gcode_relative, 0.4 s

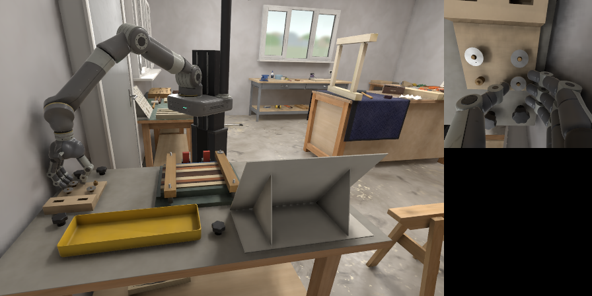R 714 66 877, 2 -1 -100, 80 -60 2, 34, tips 0 -30 176, 30 27 178, 0 27 178, -30 28 178. Base. Camera 909 1037 1353, -69 -62 -37, -68 73 3

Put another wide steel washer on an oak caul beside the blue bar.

G91 G1 X0.1 Y-0.1 Z-0.6 A0.0 B0.0 C0.0 S24.6
M100 (thumb) 0.0 4.5 0.0
M100 (index) 0.0 -5.7 0.9
M100 (middle) 0.0 -5.0 0.6
M100 (ring) 0.0 -4.9 0.0
